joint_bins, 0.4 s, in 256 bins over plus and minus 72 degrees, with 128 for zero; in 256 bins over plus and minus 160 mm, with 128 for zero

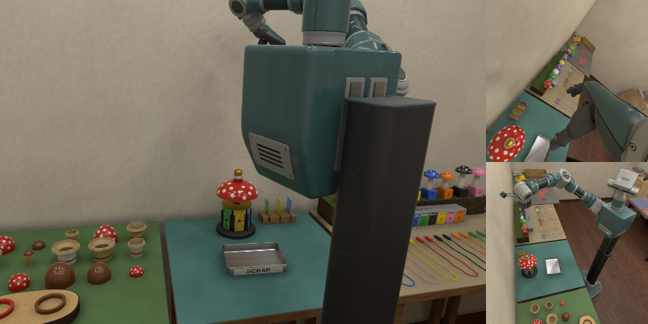R joints 130 27 -132 60 100 -114 123, 595 -319 600, 0 0 -100, -34 -94 0, 96, tips 15 -12 123, 23 106 124, 6 106 125, -10 40 66, -21 39 60. Torso joints 893. Base. Camera -409 462 653, 79 -54 -29, -55 -83 5

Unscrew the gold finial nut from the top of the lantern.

128 128 128 128 128 128 128 255 128 128 128 128 128 128 128 128 128 128 128 128 128 128 128 128 135 98 144
